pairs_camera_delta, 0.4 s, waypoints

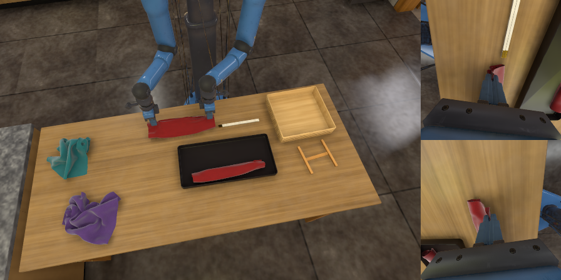R -288 -89 1226, 5 55 84, -18 -82 55, 3. L -4 -124 1236, 4 54 84, 14 83 -54, 3. Base. Camera 1121, -2 -44 -90

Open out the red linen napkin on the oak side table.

R: position x=-1 y=-12 z=-19 rotation rx=-2.8 ry=+0.6 rz=-0.2 grip=+1 | L: position x=-2 y=-18 z=-16 rotation rx=-2.8 ry=-0.1 rz=-1.1 grip=+1 | base forward=+0 left=+0 turn_left=+0.0
